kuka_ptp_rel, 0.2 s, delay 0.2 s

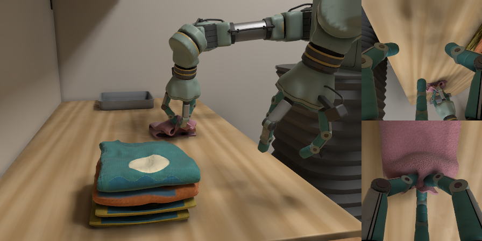R joints 84 14 -91 88 129 -137 -29, 511 -96 51, 2 -36 -93, -90 39 -17, 8, tips 0 -14 145, 10 6 145, -9 5 144. L joints 116 75 -121 131 -106 69 64, 392 281 104, 20 -33 -92, 87 50 1, 79, tips 0 48 147, 41 -24 147, -41 -24 147. Torso joints 262. Base. Camera 680 830 289, -18 -95 -24, -98 18 0

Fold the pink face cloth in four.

R: PTP_REL {A1 -0.14, A2 1.07, A3 0.63, A4 0.81, A5 -0.31, A6 0.29, A7 -0.52}
R: GRIP(0.0)
L: GRIP(79.8)
